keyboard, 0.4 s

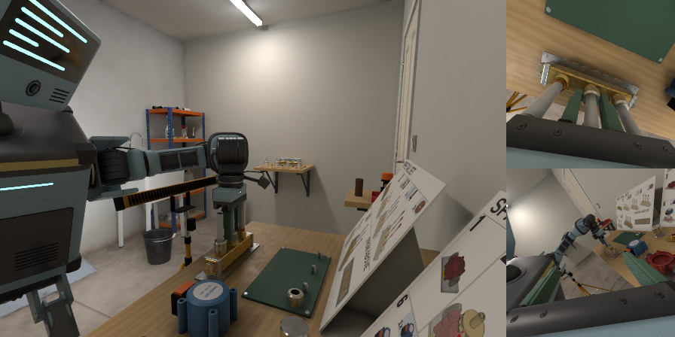R -421 47 241, 65 7 76, 68 39 -62, 110. L -55 245 628, 0 100 0, -30 0 -95, 30. Camera 324, 0 13 99, 100 0 0

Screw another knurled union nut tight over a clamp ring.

L> e46 x10
